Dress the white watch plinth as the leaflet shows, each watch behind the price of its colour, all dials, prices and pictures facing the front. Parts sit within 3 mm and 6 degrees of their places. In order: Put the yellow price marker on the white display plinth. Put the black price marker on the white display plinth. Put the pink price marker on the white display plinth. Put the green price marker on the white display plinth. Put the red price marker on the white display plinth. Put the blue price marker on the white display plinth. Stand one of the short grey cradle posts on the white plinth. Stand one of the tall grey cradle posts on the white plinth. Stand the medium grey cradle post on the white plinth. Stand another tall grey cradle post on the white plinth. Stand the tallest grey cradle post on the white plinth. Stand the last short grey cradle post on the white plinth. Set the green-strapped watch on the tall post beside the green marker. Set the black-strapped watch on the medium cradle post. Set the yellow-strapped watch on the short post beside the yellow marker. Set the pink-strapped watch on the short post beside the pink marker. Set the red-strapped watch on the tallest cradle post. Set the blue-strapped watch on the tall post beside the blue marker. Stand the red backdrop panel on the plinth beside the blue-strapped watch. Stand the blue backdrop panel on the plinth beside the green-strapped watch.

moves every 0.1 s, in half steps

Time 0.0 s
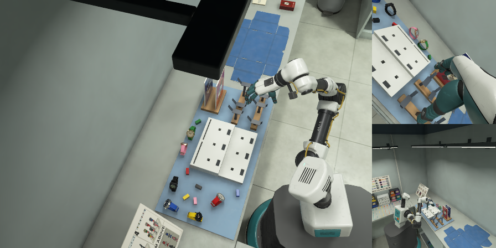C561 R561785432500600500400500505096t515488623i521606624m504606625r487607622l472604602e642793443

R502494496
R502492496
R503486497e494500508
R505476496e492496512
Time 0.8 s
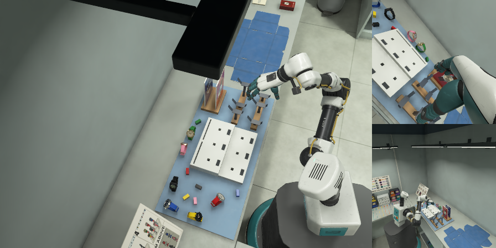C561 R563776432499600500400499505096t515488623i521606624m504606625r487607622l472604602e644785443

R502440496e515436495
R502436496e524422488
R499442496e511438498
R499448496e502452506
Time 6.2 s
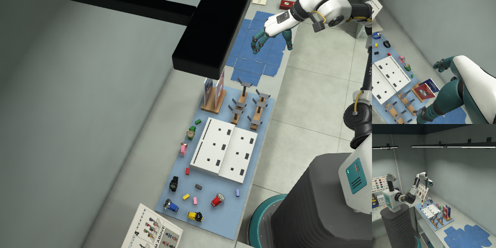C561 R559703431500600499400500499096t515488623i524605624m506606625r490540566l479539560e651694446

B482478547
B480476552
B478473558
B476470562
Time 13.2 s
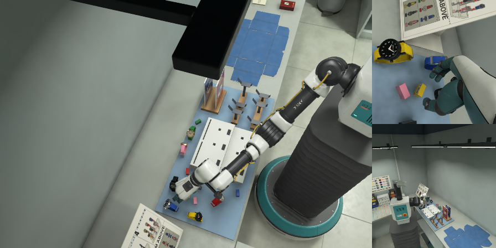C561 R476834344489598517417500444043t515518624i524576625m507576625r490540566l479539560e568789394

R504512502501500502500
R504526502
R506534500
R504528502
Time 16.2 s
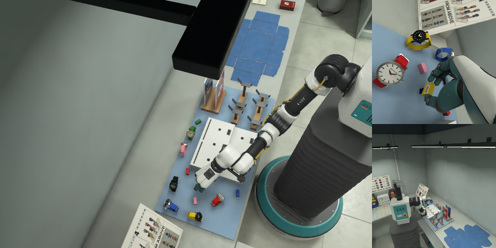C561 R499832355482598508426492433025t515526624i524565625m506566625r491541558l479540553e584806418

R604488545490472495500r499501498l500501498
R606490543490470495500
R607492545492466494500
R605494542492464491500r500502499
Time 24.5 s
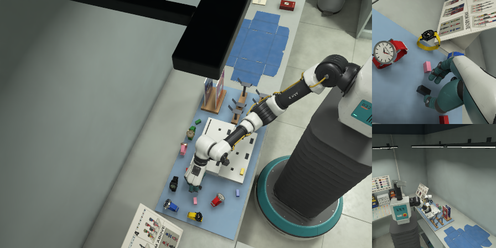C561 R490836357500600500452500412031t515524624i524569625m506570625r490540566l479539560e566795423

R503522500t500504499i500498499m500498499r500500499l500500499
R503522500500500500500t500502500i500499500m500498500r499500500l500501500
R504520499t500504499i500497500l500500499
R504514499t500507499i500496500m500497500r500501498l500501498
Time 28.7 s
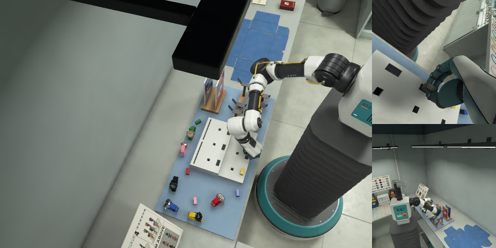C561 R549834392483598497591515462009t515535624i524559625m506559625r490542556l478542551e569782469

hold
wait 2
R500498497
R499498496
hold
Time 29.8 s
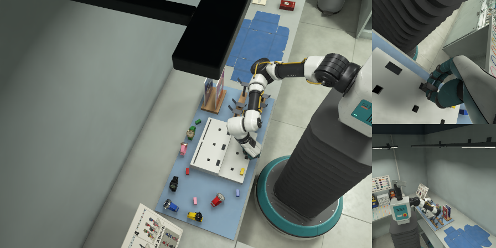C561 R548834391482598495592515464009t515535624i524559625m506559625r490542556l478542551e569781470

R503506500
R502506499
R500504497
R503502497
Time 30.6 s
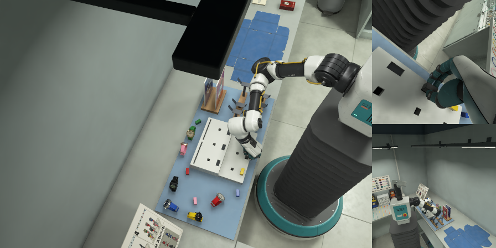C561 R549836392481598494592515464009t515535624i524559625m506559625r490542556l478542551e570782471

R499500498502498487500
R497500497503498482500
R497500497503498479500
R496502498501500480500
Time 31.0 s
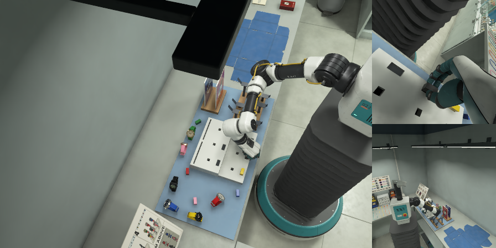C561 R549836392491599494594507465010t515534624i524559625m506559625r490542556l478542551e569784467

R496502498501500483500
R497502497
R497502497502500496500
hold
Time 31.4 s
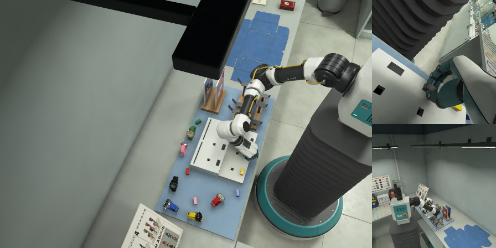C561 R548837392501600495594498465009t515535624i524559625m506559625r490542556l478542551e569786463

hold
hold
Rt501506498i499497499m500497499
Rt500499500i500499500m500499500
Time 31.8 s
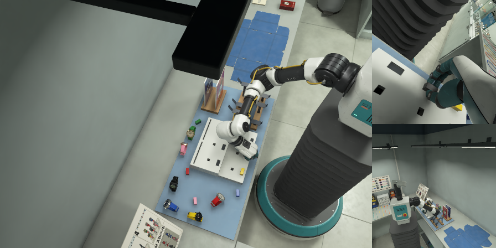C561 R548838392501600496594498465010t515534624i524559625m506559625r490542556l478542551e569786463

Rt500498500i500502500m500502500
Rt500496500i500504500m500504500
Rt500493500i500509500m500509500r500499502l500499501
Rt500493500m500507500r500497503l501497503
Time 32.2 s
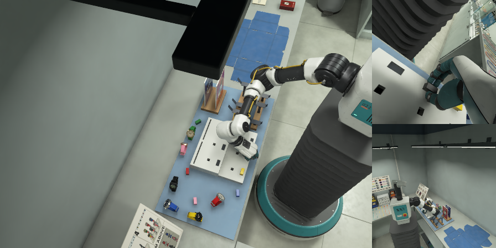C561 R548838392501600496594498465018t515530624i524563625m506563625r490542556l478542551e569786463

Rt500496500i500505500r500498506l500499504
Ri500501500l500499503
R500490497500502500500r500500503l501499506
R499478493500504500500r500500502
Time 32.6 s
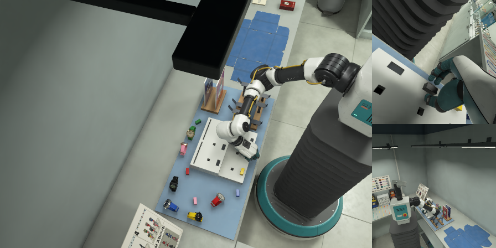C561 R548837392501600495594498465027t515526624i524568625m506568625r490540562l478539556e569786463

R494472487502510499500r500500502
R485474479502522499500r500500502
R475480471504534499500r500500502
R469484464504544499500
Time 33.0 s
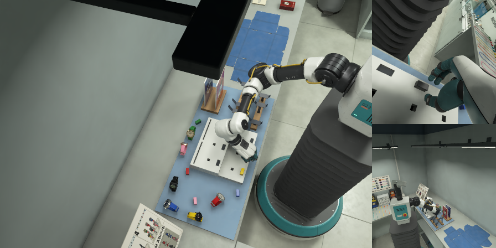C561 R545832388501600497588498452027t515526624i524568625m506568625r490540564l479539559e566783463

R462486456506552498500r500500502
R457490453505560496500
R451492452503564497500
R448494452503566497500
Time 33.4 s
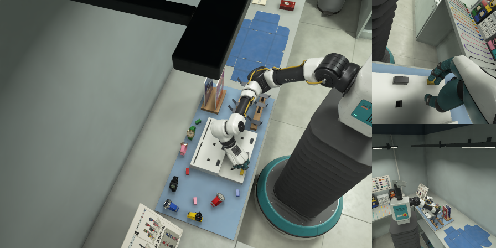C561 R536831379503600500561498420027t515526624i524568625m506568625r490540566l479539559e565785459

R445496452503566497500
R448498455503566497500
R448498455502566496500
R448498455500566497500
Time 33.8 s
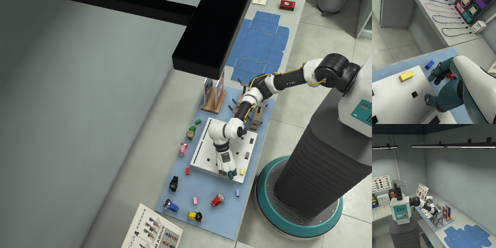C561 R524831370507600500517499401027t515526624i524568625m506568625r490540566l479539559e567790452

R447498456500566497500
R448498458499566496500
R448498461499566496500
R448500461497566497500
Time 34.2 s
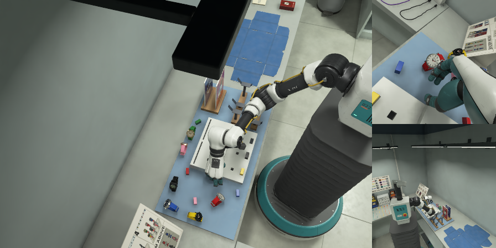C561 R515831362510599496476499403027t515526624i524568625m506568625r490540566l479539559e570796441

R448500461497566497500
R450500461497566497500
R450498461497566497500
R452500462497566497500
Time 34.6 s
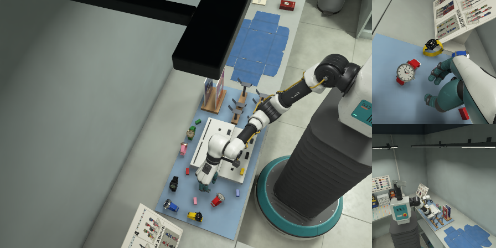C561 R502831353511599488430499429027t515526624i524568625m506568625r490540566l479539559e573801426

R450500464496566498500
R453502464496566498500
R453504464496566498500
R456506464497562500500
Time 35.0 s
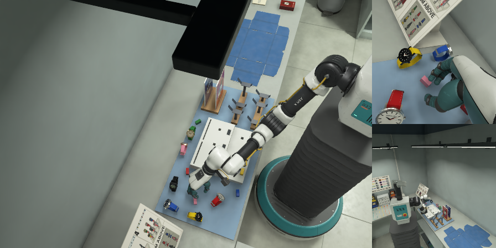C561 R493832346507598482407500463027t515526624i524568625m506568625r490540566l479539559e575800409

R465508472500550500500
R482510482500532500500
R493508492501516502500
R500504500
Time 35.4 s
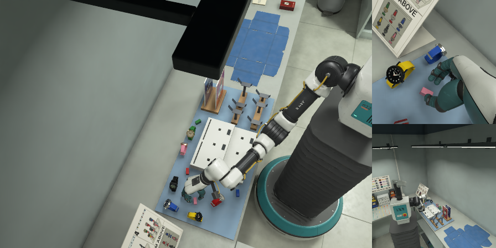C561 R486835340503598479400501493027t515526624i524568625m506568625r490540566l479539559e575796399

hold
hold
R503496500
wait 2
R504496502500502500500
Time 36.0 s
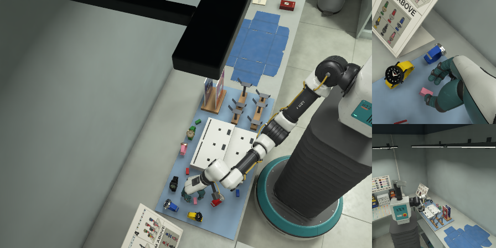C561 R486835340502598480400500494027t515526624i524568625m506568625r490540566l479539559e575796399

hold
hold
R503494500
hold
R503498500
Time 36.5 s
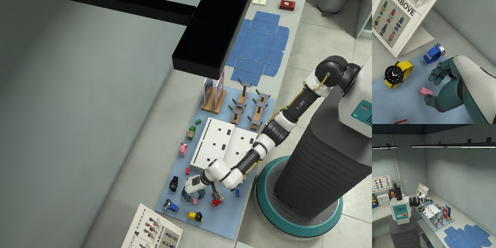C561 R486835340502598480400501495027t515526624i524568625m506568625r490540566l479539559e575796399

R504512502498502501500
R504524502498506501500
R504530502
R504526499
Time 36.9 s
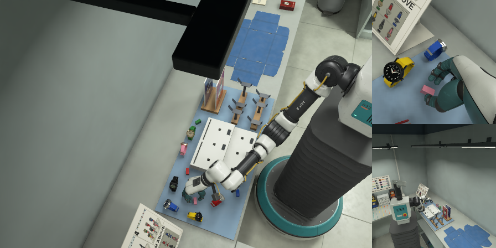C561 R486839341501598479400500498027t515526624i524568625m506568625r490540566l479539559e576797399

R503518500
R503508500
R503500500
R503498500
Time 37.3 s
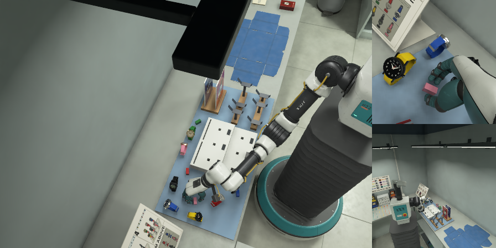C561 R486843341501598479400500498027t515526624i524568625m506568625r490540566l479539559e576797399

hold
hold
Rt500505500i500495500m500496500
hold
Ri500495500m500496500
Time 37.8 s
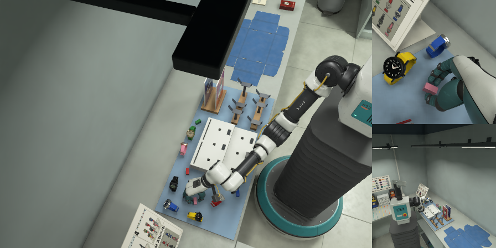C561 R486843340501598479400500498021t515529624i524564626m506565625r490540566l479539559e576797399

Rt500504500i500495500m500496500
Rt500504500i500495500m500496500
Rt500504500i500494500m500496500
Rt500504500i500494500m500496500
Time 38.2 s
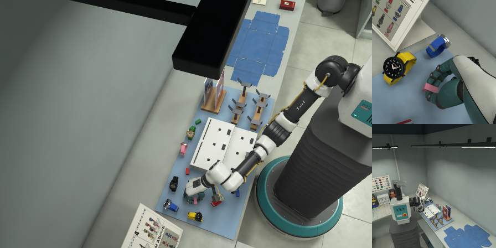C561 R486843340501598479400500498012t515533625i524559626m506561625r490540566l479539559e576797399

Rt500499500i500499500m500498500
Rt500505498i499497498m500499499r500500499
Rt501511496i499495497m500497498r500500497l500501498
R503494500t502515496i499494498m500496498l500500497
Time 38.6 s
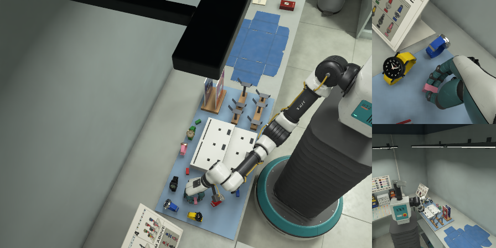C561 R486843341501598479400500498011t515533624i524558625m506560625r490540565l479539559e576797399

R507484502502496499500t502513496m500495498r500500497
R512474508502490499500i498493498r500500497l501500497
R525468520504476499500r500500497
R539466533509460498500r500500497l501501498
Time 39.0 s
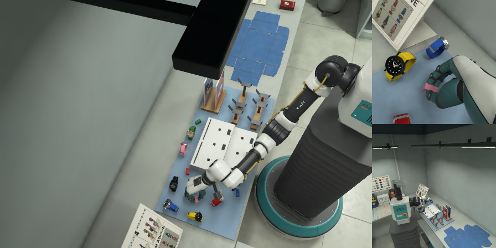C561 R488839342503598481401501489010t515535624i524558626m506560625r491540561l479539555e577799402

R551466541511446498500r500500497l500500498
R558466545512440495500
R562470547512436495500r499501497l500500498
R560472548512434495500
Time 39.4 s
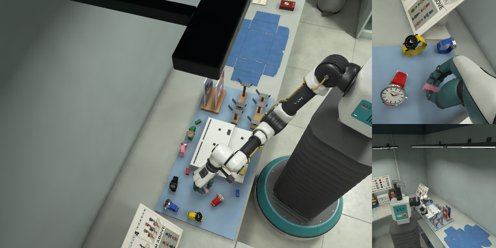C561 R499833352510599492413505451010t515535624i524559626m506560625r491540558l479539553e576802417

R560476548509434495500
R559476547507434496500r500501499l500501499
R560480548506434495500
R559484550505436493500
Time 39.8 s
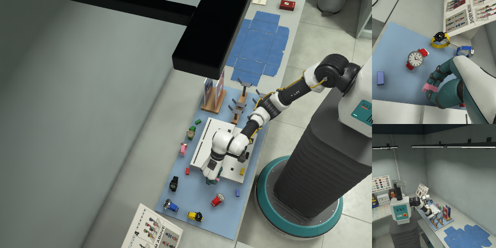C561 R511829362513599503444510418010t515535624i524559626m506560625r490541557l479540552e573800435

R557490551502434493500r500502499l500501499
R556492552500434494500
R556496552499436493500
R555498555498436491500
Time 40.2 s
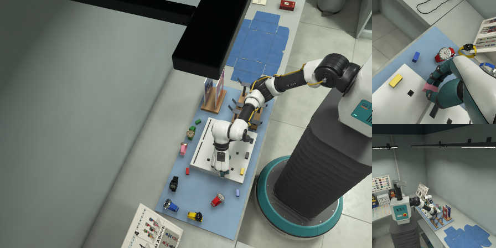C561 R523828373513599511488513402010t515535624i524559626m506560625r490543556l478541551e567790453

R555500555495436491500
R555500558494436490500
R554500559491436489500
R552500561490438488500
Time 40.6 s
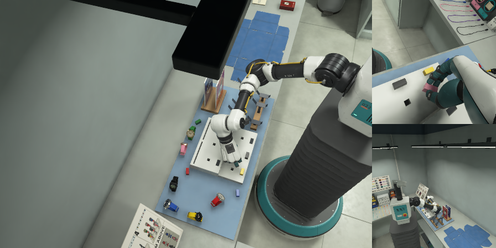C561 R533828384513598513528509405010t515535624i524559626m506560625r490543556l478541551e562777466

R553502562487438488500
R553502562487438488500
R553504565485436486500
R553504565484438487500
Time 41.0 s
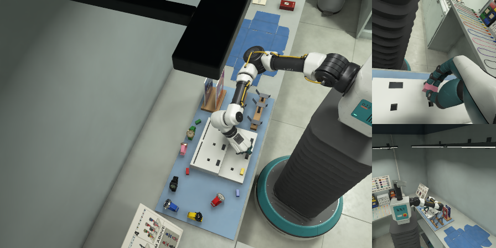C561 R545829399516598510572495430010t515535624i524559626m506560625r490543556l478541551e559765473

R550508565483442486500
R545510559484448487500
R532514541489464491500
R518514521493480495500
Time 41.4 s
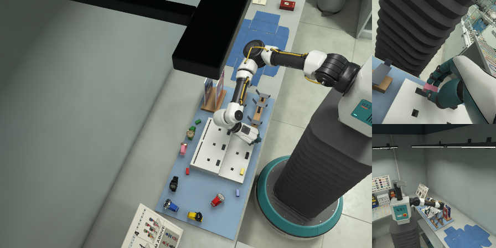C561 R555832410521598505591483461010t515535624i524559626m506560625r490543556l478541551e559761476

R507510508497492497500
hold
hold
hold
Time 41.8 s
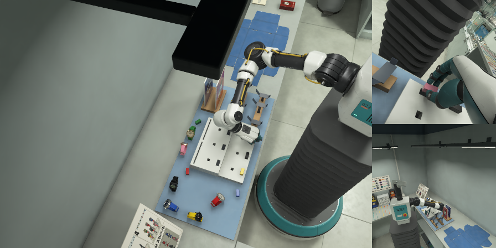C561 R556833411522597504592481465010t515535624i524559626m506560625r490543556l478541551e561763476

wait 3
R500498497
Rt501511497m499494497
hold
hold
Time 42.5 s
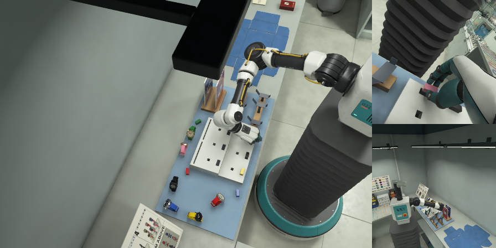C561 R555833411522597505592481465010t515534624i524558626m506560624r490543556l478541551e561764476

R499502498505504496500
R496504498508506493500
R499506498
R500506497502502499500
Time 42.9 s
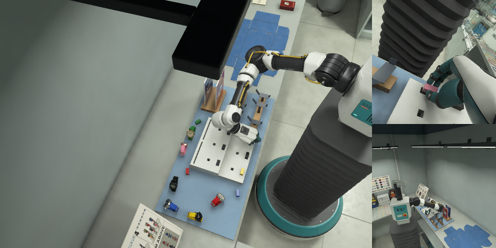C561 R555834411525597507590479462010t515534624i523558626m506560624r490543556l478541551e562768475

R502506499
R502504499
R501502502
R498500504
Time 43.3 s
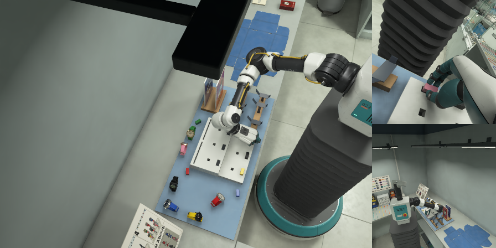C561 R555836411526596507590479461010t515534624i523558626m506560624r490543556l478541551e563770474

R497498505
R498498504m500496498
R501498502504500505500
R503498497511502509500
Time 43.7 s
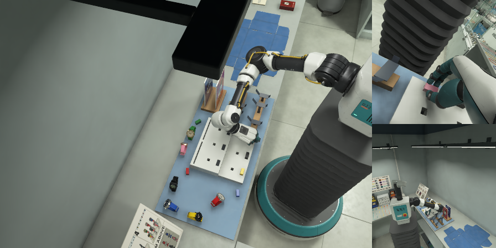C561 R554836412525597507590480461010t515534624i523558626m506560624r490543556l478541551e563768475

R503500495515502514500
R505502493515500514500
R506502495515500514500
R505502496513500512500
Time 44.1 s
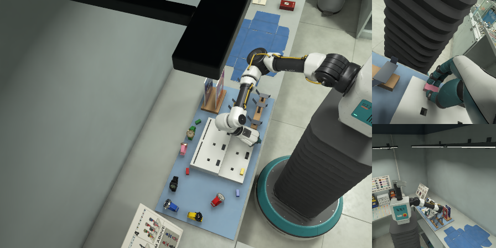C561 R555837412516597517591492459010t515535624i523558626m506560624r490543556l478541551e564771474

R503502495
R503502495
R502500496501500502500
R502498496
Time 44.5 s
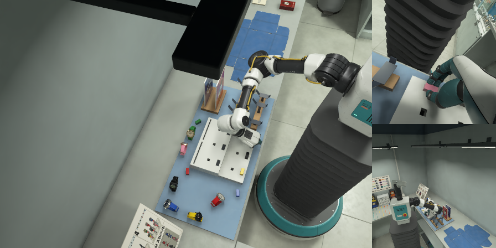C561 R555837411513597521591497459010t515535624i523558626m506560624r490543556l478541551e566774473

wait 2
Rt501508497i499494498m500497499
Rt500503499i500498499m500499499
Rt500499500i500501500m500501500
Rt500497500i500503500m500503500
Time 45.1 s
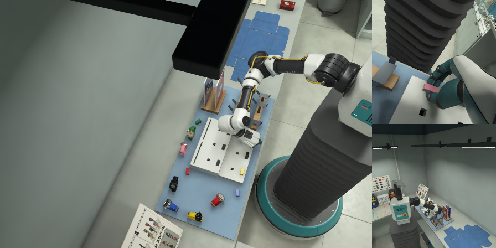C561 R555837411512597521591497459011t515533624i524559626m506561624r490543556l478541551e566775473

Rt500495500i500505500m500505500
Rt500492500i500510500m500509501r500500503l500500503
Rt500494500i500507500m500505501r500499504l500499503
Rr500498507l501498506
